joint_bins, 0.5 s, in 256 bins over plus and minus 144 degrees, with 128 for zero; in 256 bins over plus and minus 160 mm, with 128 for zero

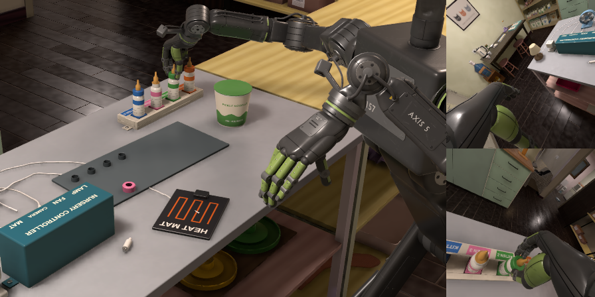R joints -33 70 45 87 39 -83 66, 303 -726 965, 2 1 -100, 11 -99 -1, 23, tips 15 26 125, 24 64 125, 6 65 125, -10 43 56, -22 42 51. L joints 92 57 -57 109 74 -98 46, 482 268 1186, 0 0 -100, -100 0 0, 96, tips 15 12 123, 21 -106 124, 4 -106 125, -13 -107 122, -28 -104 102. Torso joints 448. Base. Camera 1068 1164 1840, -39 -78 -48, -90 43 4

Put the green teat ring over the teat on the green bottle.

118 158 103 109 165 126 174 23 128 128 128 128 128 128 128 128 128 128 128 128 128 128 128 128 128 128 128 128 128 128 255 128 128 128 128 128 128 128 128 128 128 128 128 128 128 128 128 128 128 128
